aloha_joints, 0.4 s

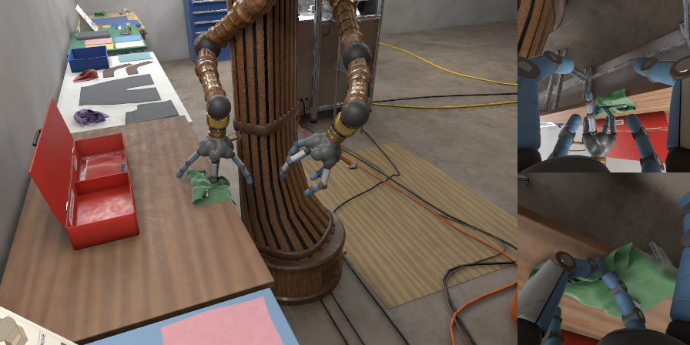R joints 13 -59 45 126 30 -81 15, -74 -525 865, -12 -7 -99, 47 -88 0, 0, tips 0 -11 175, 129 0 170, 0 8 173, -129 0 170. L joints -50 47 -39 46 63 -88 -138, 241 -474 932, -56 -12 -82, 71 -57 -40, 119, tips 0 70 179, 70 0 179, 0 -69 179, -69 0 179. Torso joints 531. Base. Camera 654 -1505 1599, -42 75 -51, 88 47 -3
[-0.867, 0.823, -0.687, 0.806, 1.091, -1.528, -2.413, 0.61, 0.000, 0.070, 0.179, 0.070, 0.000, 0.179, 0.000, -0.069, 0.179, -0.069, 0.000, 0.179, 0.222, -1.032, 0.788, 2.203, 0.529, -1.417, 0.264, 0.00, 0.000, -0.011, 0.175, 0.129, 0.000, 0.170, 0.000, 0.008, 0.173, -0.129, 0.000, 0.170, 0.531, 0.000, 0.000, 0.000]

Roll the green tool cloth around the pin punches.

[-0.867, 0.824, -0.687, 0.808, 1.092, -1.529, -2.411, 0.61, 0.000, 0.069, 0.179, 0.069, 0.000, 0.179, 0.000, -0.070, 0.179, -0.069, 0.000, 0.179, 0.239, -1.009, 0.796, 2.200, 0.520, -1.432, 0.241, 0.00, 0.000, 0.001, 0.168, 0.118, 0.000, 0.176, 0.000, -0.009, 0.162, -0.120, 0.000, 0.176, 0.530, 0.000, 0.000, 0.000]
